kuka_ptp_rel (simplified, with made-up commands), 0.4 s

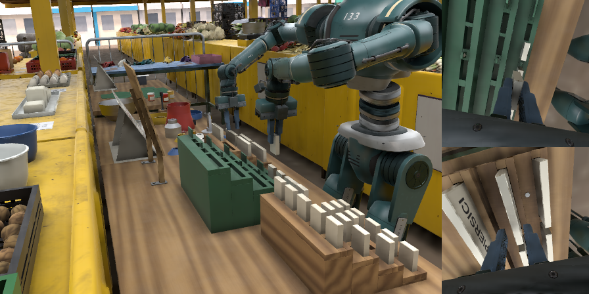R joints 73 93 -101 112 -90 61 -73, 309 -421 118, -1 17 -98, -100 0 1, 25. L joints 82 22 -99 118 -103 74 8, 322 -8 175, 0 -17 -99, -100 0 0, 11. Torso joints 486. Base. Camera 822 1102 516, -28 -92 -29, -95 30 -5

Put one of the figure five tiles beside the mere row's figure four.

R: PTP_REL {A1 0.10, A2 0.06, A3 0.11, A4 0.14, A5 -0.01, A6 0.21, A7 0.11}
L: PTP_REL {A1 -3.54, A2 -15.82, A3 -1.39, A4 -12.20, A5 -2.85, A6 -0.65, A7 4.46}
L: GRIP(0.0)
SET_torso({t1 -1.0})
